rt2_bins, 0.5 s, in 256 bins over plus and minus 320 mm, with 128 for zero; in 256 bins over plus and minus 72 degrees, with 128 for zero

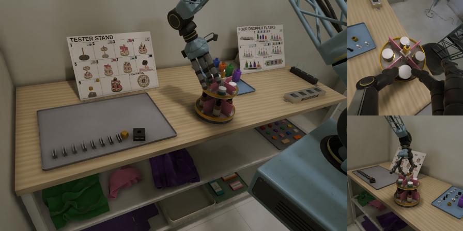R 684 -158 204, -45 -37 -82, -75 66 11, 29, tips 0 -27 176, 30 99 175, 0 25 178, -30 106 172. Camera 40 601 684, 60 -53 -60, -60 -79 10

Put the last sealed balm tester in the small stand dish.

0 127 127 120 128 129 128 232 128 128 128 128 128 128 128 128 128 128 128 128
